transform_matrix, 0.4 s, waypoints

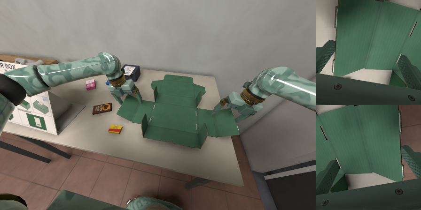R 545 -231 69, 0 22 -97, 1 -97 -22, 110. L 542 236 67, 1 -23 -97, 1 -97 23, 110. Base. Head 12 48. Camera 198 17 466, 65 14 -74, 21 -98 0
right matrix: 1.000 0.009 -0.004 0.545 0.010 -0.975 0.224 -0.231 -0.002 -0.224 -0.975 0.069; gripper: 0.110
left matrix: 1.000 0.010 0.010 0.542 0.012 -0.974 -0.226 0.236 0.008 0.226 -0.974 0.067; gripper: 0.110
base: 0.000 0.000 0.000
head: 0.209 0.838

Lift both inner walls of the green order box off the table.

right matrix: 1.000 0.014 -0.009 0.546 0.016 -0.929 0.369 -0.243 -0.003 -0.370 -0.929 0.087
left matrix: 1.000 0.012 0.005 0.541 0.012 -0.926 -0.376 0.248 0.000 0.376 -0.927 0.086
